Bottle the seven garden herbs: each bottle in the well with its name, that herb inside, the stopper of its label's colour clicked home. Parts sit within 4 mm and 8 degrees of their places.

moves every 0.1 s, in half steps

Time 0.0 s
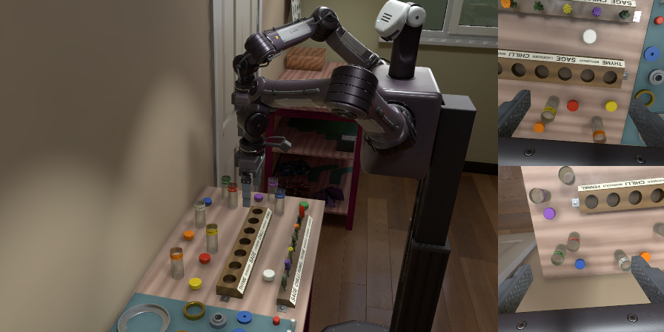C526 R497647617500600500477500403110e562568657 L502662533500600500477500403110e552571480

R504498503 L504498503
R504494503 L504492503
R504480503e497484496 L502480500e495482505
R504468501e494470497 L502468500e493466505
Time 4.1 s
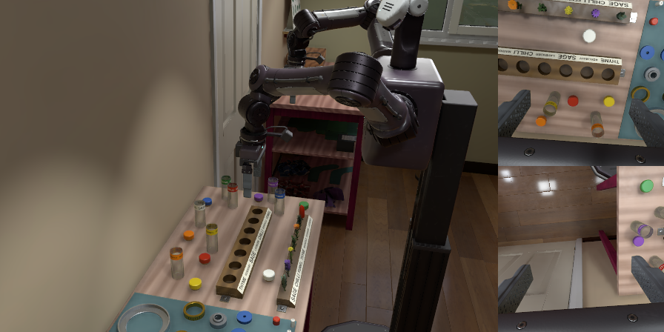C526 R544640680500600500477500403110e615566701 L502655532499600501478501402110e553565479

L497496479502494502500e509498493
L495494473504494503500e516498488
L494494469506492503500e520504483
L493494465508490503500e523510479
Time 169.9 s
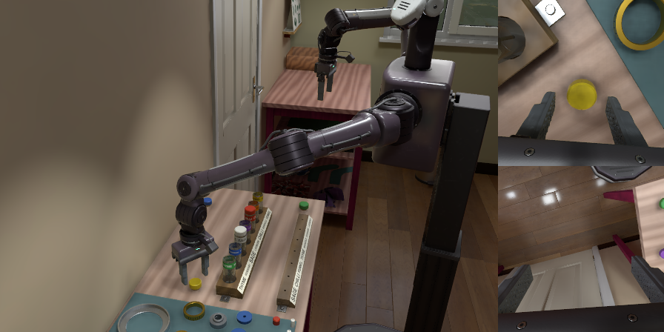C526 R573640689500600500459500409110e647566697 L462722516500600500420500440056e525614499

L502522498
L504516499
L504506499500500502500
L502500500
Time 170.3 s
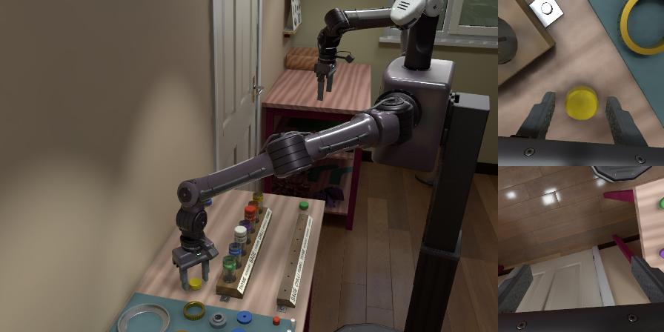C526 R573641689500600500459500409110e647566697 L462726516500600499420500440056e524616500

hold
hold
R502500500 L504498501500500500460
L504498501500500500460
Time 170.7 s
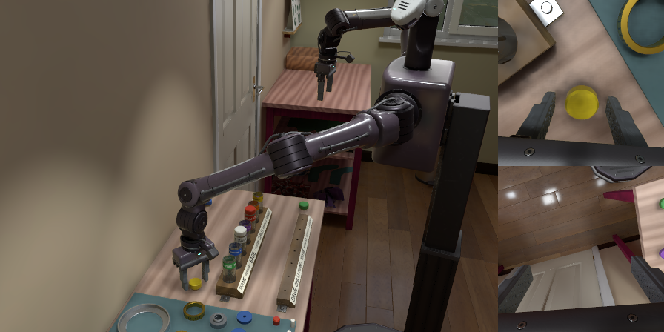C526 R573641689500600500459500409110e647566697 L462726516500600499420500440056e524616500

L502498498500500500460
hold
L504498501500500500460
L504498501500500500490
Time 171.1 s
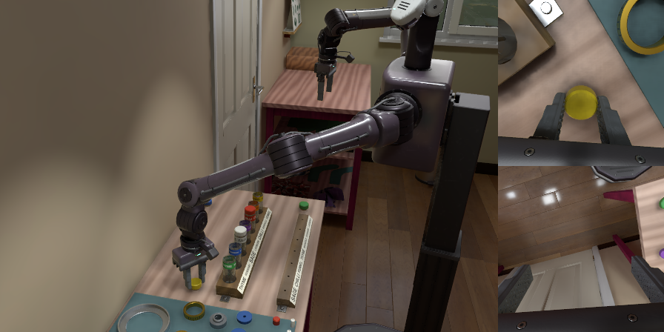C526 R573641689500600500459500409110e647566697 L462726516500600499420500440034e524616500

L506494503500500500490
L513474522500500500490
L524454544
L535444562e504468488
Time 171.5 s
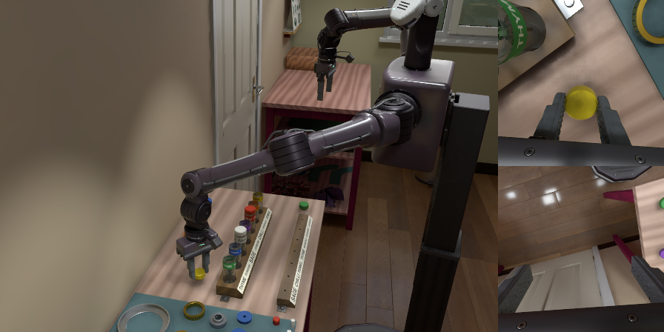C526 R573641689500600500459500409110e647566697 L466719522500600499420500440034e525613497

L543442577e499470496
L546444584e500476502
L546446586e493482509
L546448586e491482517
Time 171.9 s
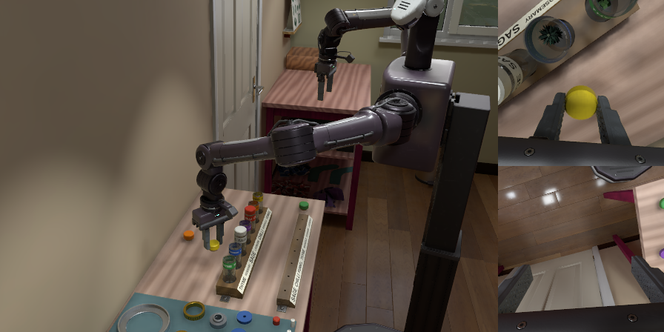C526 R573641689500600500459500409110e647566697 L475707541500600499420499440034e526607496

L546448586e488480525
L546452586
L548454588
L549460590e480474550
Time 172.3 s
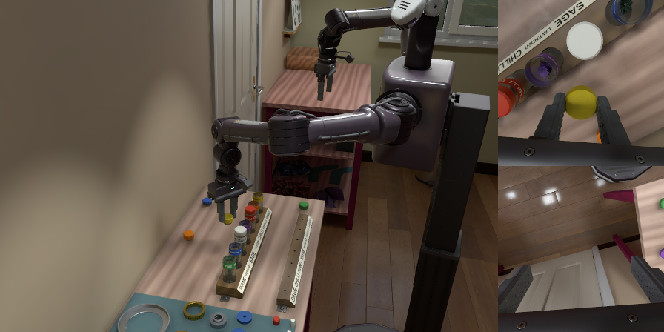C526 R573641689500600500459500409110e647566697 L485697561500600499420499440034e523603501

L549466590e479470560
L549474592e482466566
L549484594e483476572
L551494593e485494577
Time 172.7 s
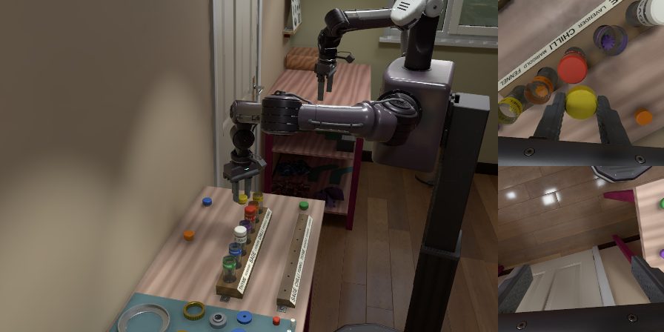C526 R573641690500600500459500409110e647567697 L496692582500600499420499440034e519597515

L551504594
L549514590502502500500
L546516584
L537514566
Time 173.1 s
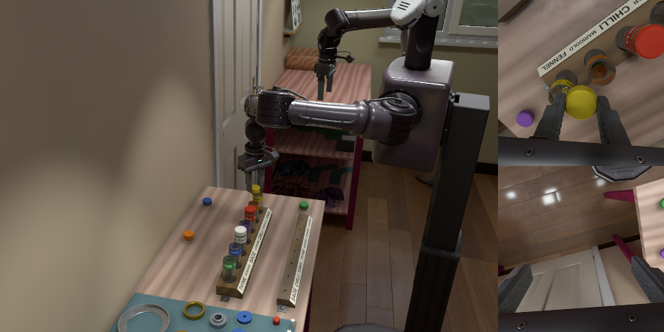C526 R573641690500600500459500409110e647566697 L506695602500600499420500440034e517599532

L525512546
L515508522
hold
hold
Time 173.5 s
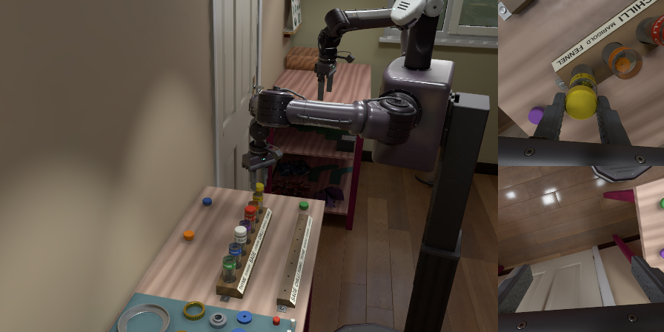C526 R574641690500600500459500409110e647566697 L509697606500600500420499440034e517601538

hold
hold
hold
L501498496
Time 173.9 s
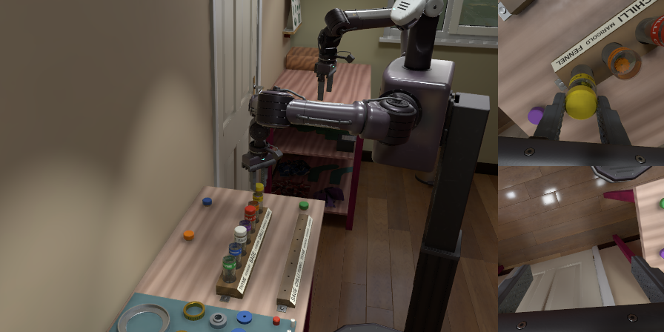C526 R573641690500600500459500409110e647566697 L508697606500600500420500440034e517601538

L499498494
hold
hold
hold
hold
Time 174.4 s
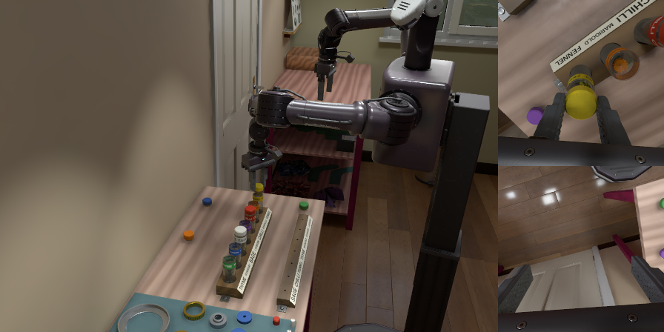C526 R573641690500600500459500409110e647566697 L508697606500600500420500440034e517601537

L502504498
L502512498
L502516498
L501518496e501504510
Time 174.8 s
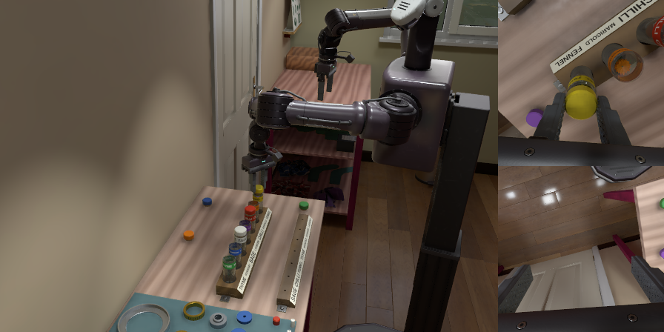C526 R574641690500600500459500409110e647566697 L508699606500600500420500440034e517602538

L501520496
L501524496
L503532496
L503542496
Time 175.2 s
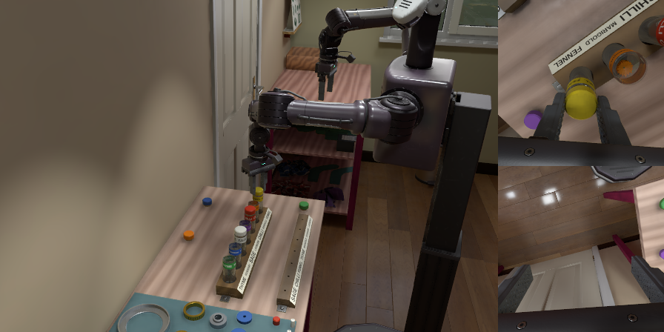C526 R574640689500600500459500409110e647566697 L508701606499600500420499440034e517603539

L503542496
L494502499
hold
R498498498
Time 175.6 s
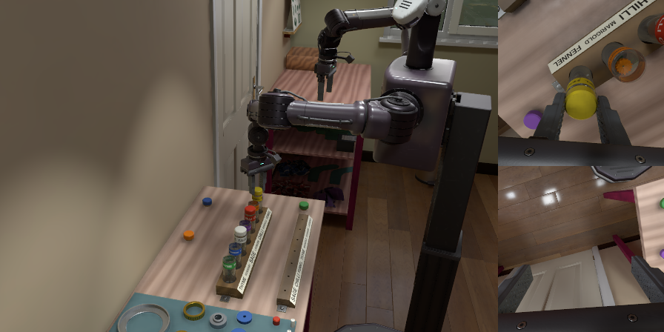C526 R573641690500600500459500409110e647566697 L507701606501600499420500441034e517603539

L502504498
hold
hold
hold
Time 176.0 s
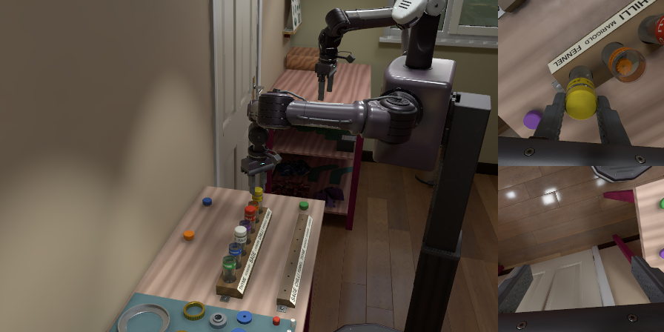C526 R574641689500600500459500409110e647566697 L508701606500600499420500440034e517603539

L497494504494500497500
L497486508486500496500e508482552
L499486506e508480542
L502490500498500502500
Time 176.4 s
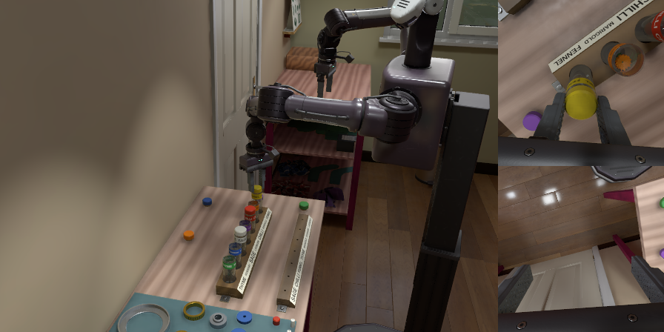C526 R573641690500600500459500409110e647565697 L507700608503600492420498441034e518600546

hold
hold
hold
hold
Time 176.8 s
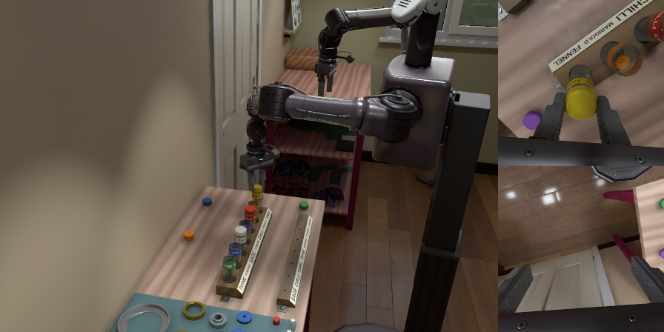C526 R574641689500600500459500409110e647565697 L507699608502600493420497441034e518600546

hold
L505504495504500503500
L505508491508500503500
L506508487508500501500
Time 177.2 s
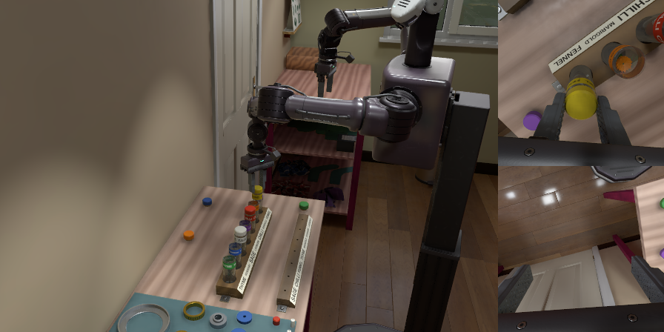C526 R574641690500600500459500409110e647565697 L508700607501600495420498440034e518601543

L506506487508500501500
hold
hold
L502500498
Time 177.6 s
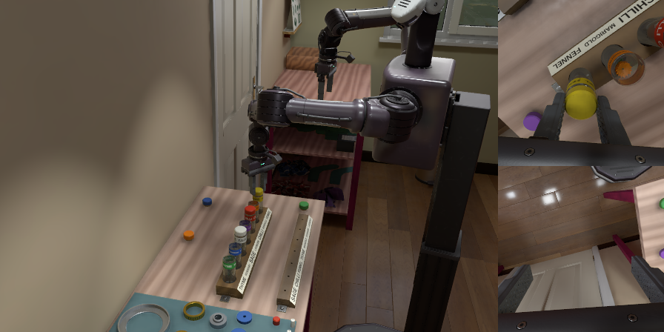C526 R574641689500600500459500409110e647565697 L508701606500600499420500440034e517601539

hold
L503500496500500500522
hold
hold
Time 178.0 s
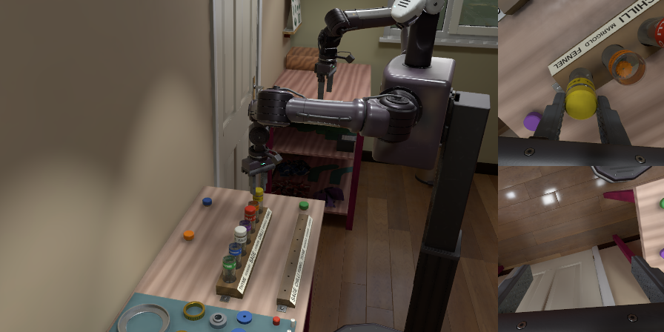C526 R574641690500600500459500409110e647565697 L508701606500600499420499440034e517601539

hold
hold
hold
L502494500
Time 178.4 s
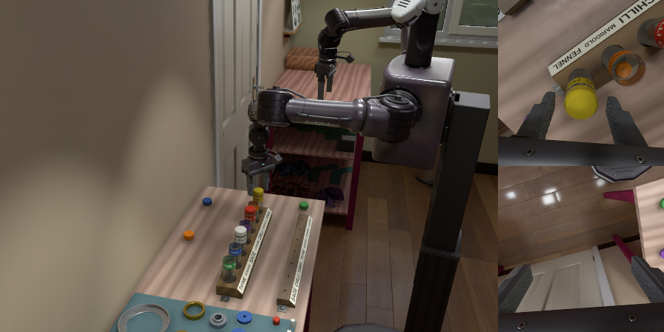C526 R573641690500600500459500409110e647565697 L508701606500600499420499440056e517601539

L502472512
L502454529
L504476555
L506516580
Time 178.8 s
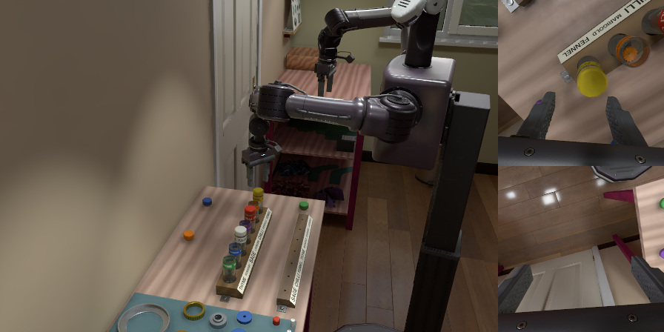C526 R574641689500600500459500409110e647565697 L509695613500600499420500440056e518599545

L505550586502500500500
L505568578
L504576567
L505576559
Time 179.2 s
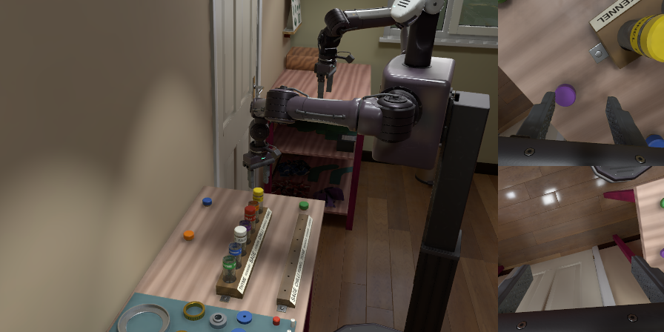C526 R573641690500600500459500409110e647565697 L509709631501600499420500440056e525610565

L504566543
L502550529
L502526512
hold
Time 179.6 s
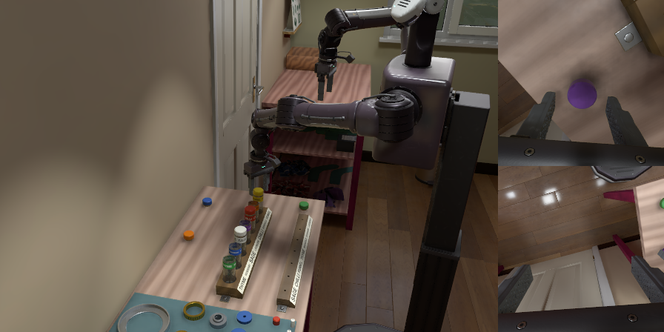C526 R574641690500600500459500409110e647565697 L510720639500600499420500440056e533618576

hold
hold
L501498496
hold
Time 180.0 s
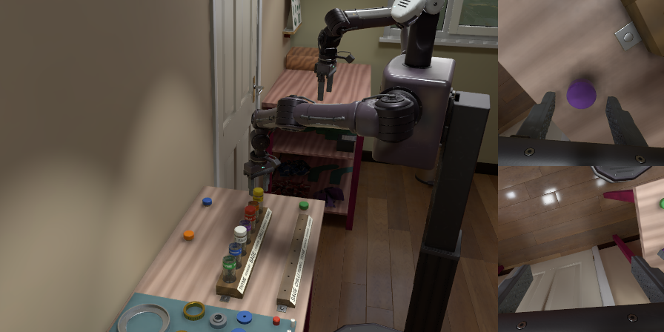C526 R573641689500600500459500409110e647565697 L510721639500600500420500440056e532618576

L503506496e507500507
L503518494
L501520496502500500500
L501518496
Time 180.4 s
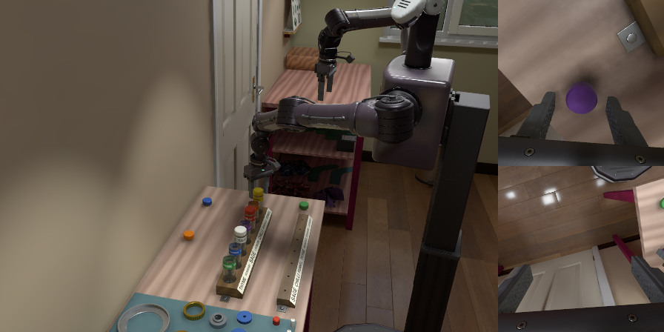C526 R574641690500600500459500409110e647566697 L510724639500600500420500440056e533619576

L503514494
hold
L501498496
hold
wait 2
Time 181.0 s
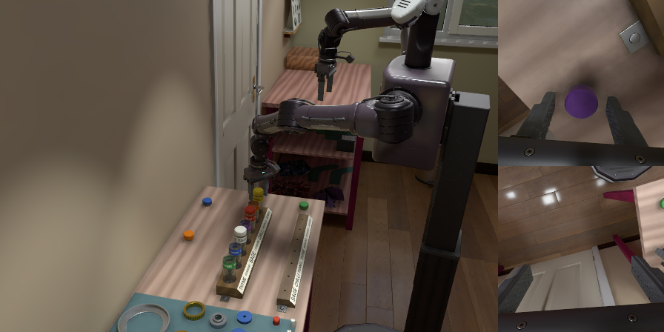C526 R574641690500600500459500409110e647566697 L510726639500600500420500440056e534621576

hold
L503498494
hold
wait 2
L503498496500498500460
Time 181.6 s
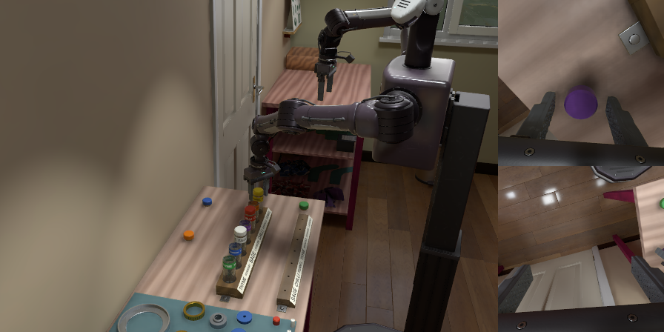C526 R574641690500600500459500409110e647566697 L510726639500600500420500440056e533621576

L503498496500500500460
L503498494500500500460
hold
L501498496
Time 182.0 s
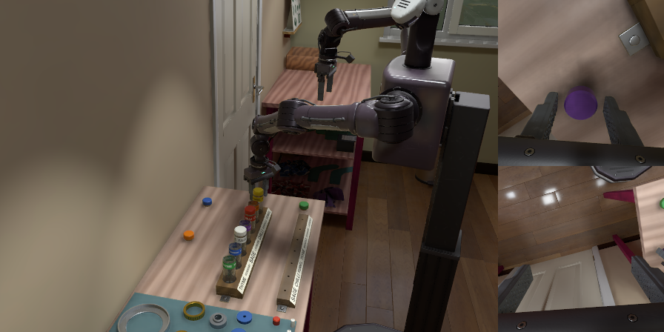C526 R574641690500600500459500409110e647566697 L510726638500600500420500440050e533621576

L501498496500500500460
L503498496500500500490
L503498496500500500490
L501480490500500500490
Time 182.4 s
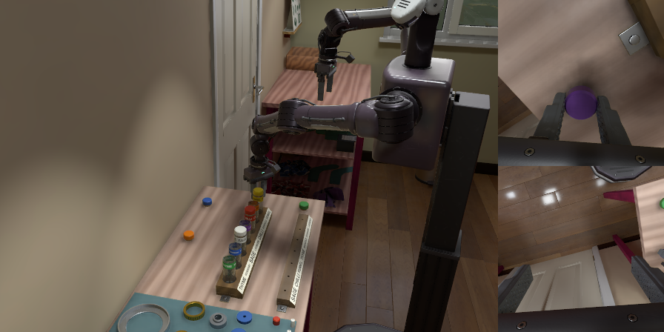C526 R574641690500600500459500409110e647566697 L510726639500600500420500440034e534621576

L499450480
L495424463
L494412445
L493408436e462436432
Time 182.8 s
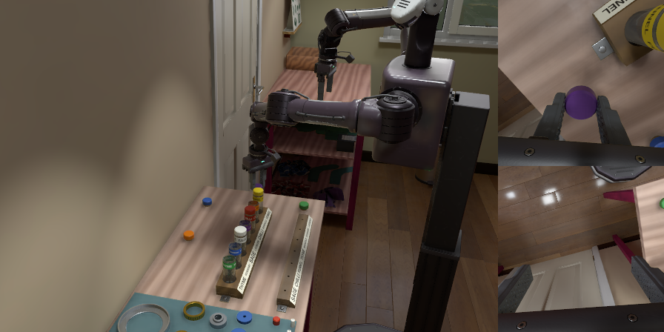C526 R573641689500600500459500409110e647566697 L508709630500600501420500440034e525611565

L494408434e468436431
L493418426e477444426
L490432416e482452418
L486454403e488454415
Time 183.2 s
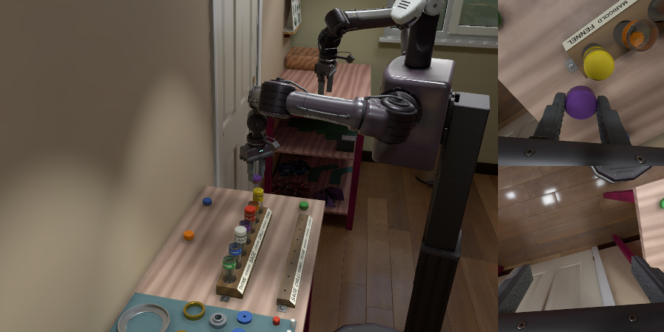C526 R574641690500600500459500409110e647566697 L506692613500600501420500440034e519598546

L484476392e493464410
L487494387e498484407
L485498386e504492408
L484500388
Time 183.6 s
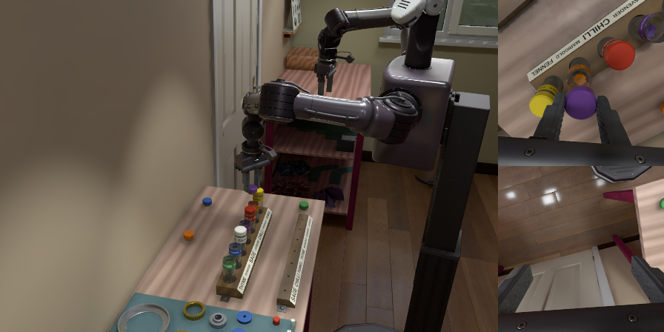C526 R573641689500600500459500409110e647566697 L502690588500600500420500440034e518592524

L484498388
L486502391
L485508395
L490518416
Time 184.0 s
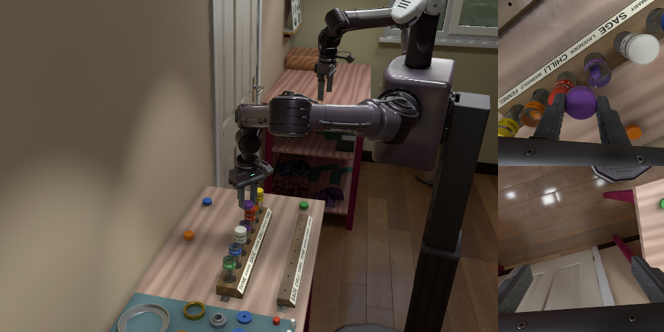C526 R574641689500600500459500409110e647566697 L499692565500600500420500440034e523593503

L494532447
L498532475
hold
hold
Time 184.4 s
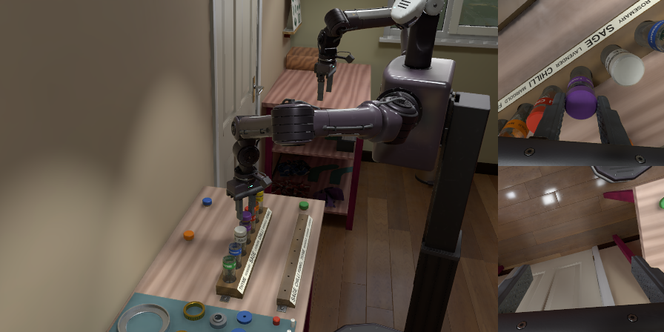C526 R573641689500600500459500409110e647566697 L498697560500600500420500440034e525596499

hold
hold
hold
L502500498
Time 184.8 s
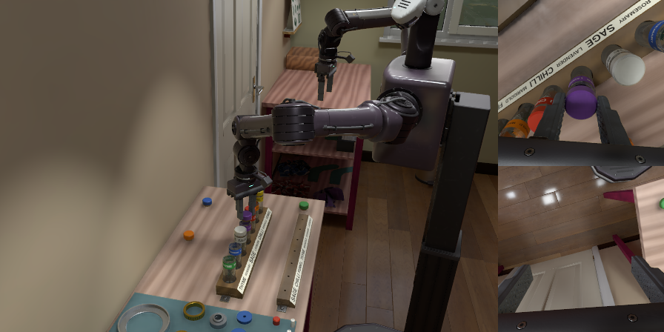C526 R574641689500600500459500409110e647566697 L498697560500600500420500440034e525596499

L502500500
L502500502
hold
hold
hold
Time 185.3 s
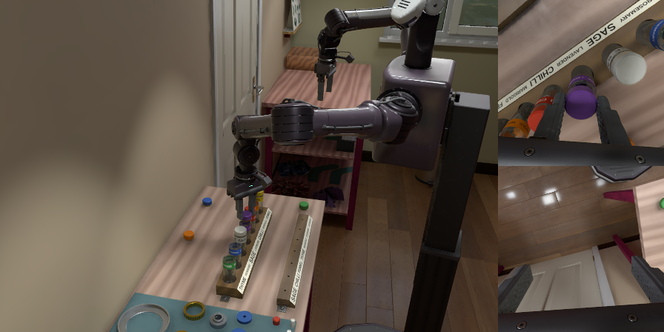C526 R573641689500600500459500409110e647566697 L498697561500600500420500440034e525596499

L500504498
L498510500
L498516500
L500518500
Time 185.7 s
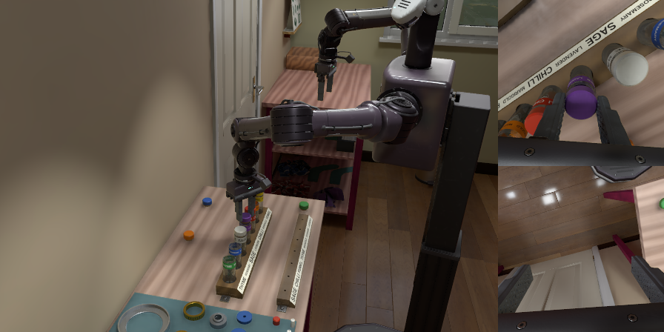C526 R573641689500600500459500409110e647566697 L497699561500600500420500440034e524597500

L502520498
L502522498502500502500
L502528498
L502540498
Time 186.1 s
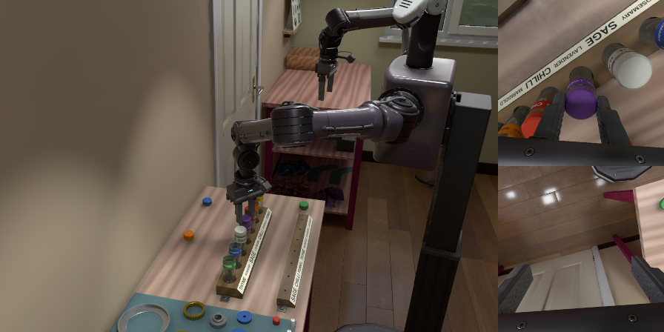C526 R574641689500600500459500409110e647566697 L497701561499600500420500440034e524598500

L502542498
L502538498
L494504499
hold
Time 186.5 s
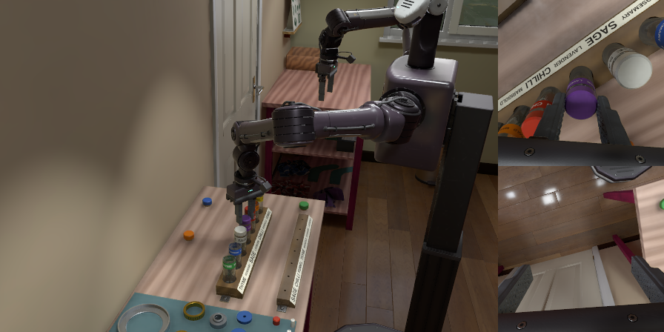C526 R574641689500600500459500409110e647566697 L497701561500600500420500440034e524599501

hold
hold
hold
L497494506494500499500
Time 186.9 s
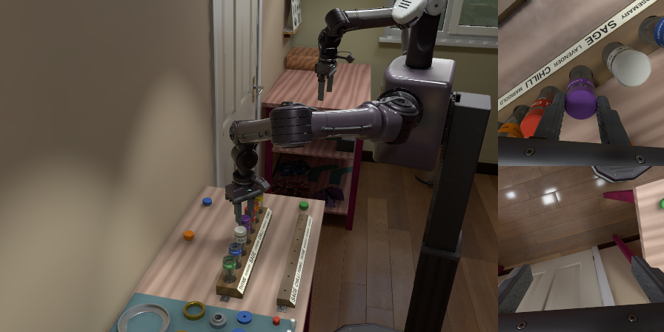C526 R574641689500600500459500409110e647566697 L497701561500600500420500440034e524598501

R500500498 L495486509489498494500
L497488510490498497500
hold
hold
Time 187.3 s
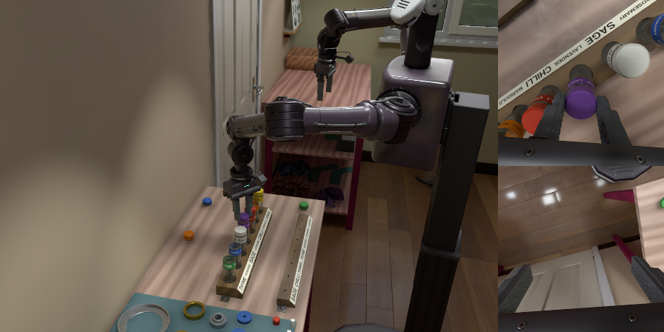C526 R573641690500600500459500409110e647566697 L496700563504600493421499439034e521597507

hold
L500496498
hold
hold
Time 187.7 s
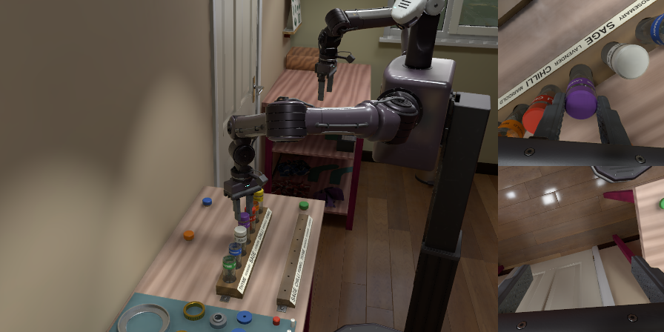C526 R574641689500600500459500409110e647566697 L496699562503600494421499439034e522597506

L503504496506500503500
L505508491509502505500
L508506489511502508500
L508502489509500505500
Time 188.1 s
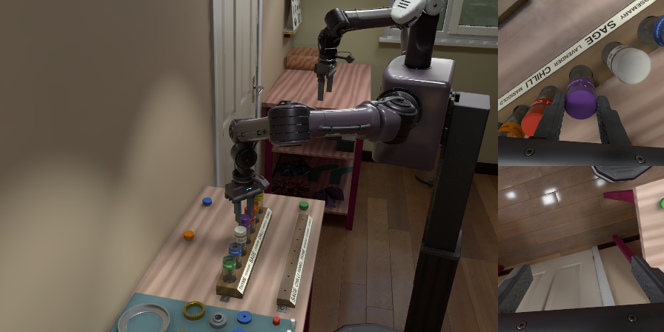C526 R574641689500600500459500409110e647566697 L497700561500600499420500440034e524598501

L505500493506498503500
hold
hold
hold
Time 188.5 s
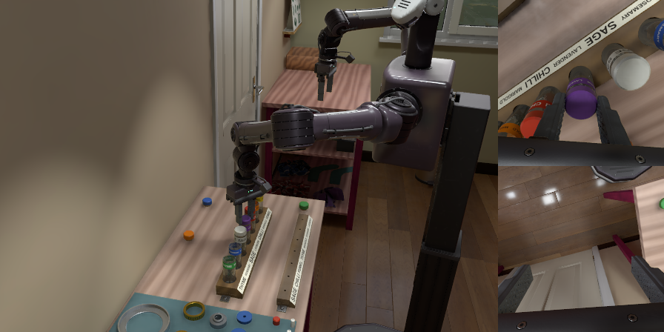C526 R573641689500600500459500409110e647566697 L497701560499600502421500439034e525599498

hold
L503498496500500500522
hold
L502500498
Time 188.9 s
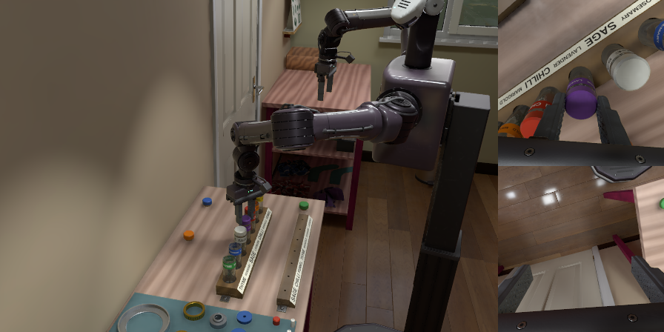C526 R574641689500600500459500409110e647566697 L497701560499600502421500439034e525599498

hold
hold
hold
L504494501
